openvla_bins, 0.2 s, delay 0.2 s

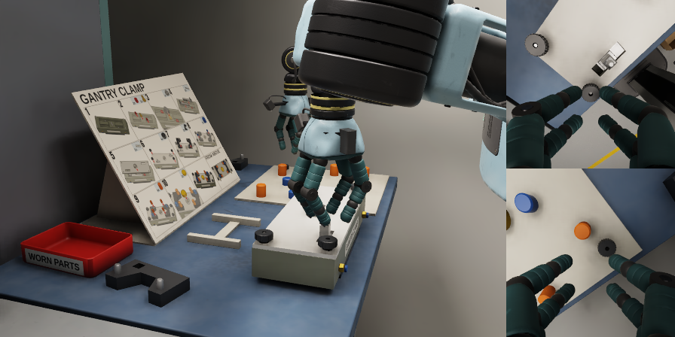R 108 -59 1351, 0 97 25, -50 -21 84, 37, tips 19 -27 131, 19 27 131, -19 26 131, -19 -26 131. L 106 59 733, 0 96 26, 92 -11 39, 17, tips 19 17 131, 19 -17 131, -19 -17 131, -19 17 131. Base. Camera 370, 0 -96 -26

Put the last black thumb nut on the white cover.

128 128 129 128 127 127 85 128 128 128 128 128 128 128 128 128 128 128 128 128 128 128 128 128 128 41 128 128 128 128 128 128 128 128 128 128 128 128 128 128 128
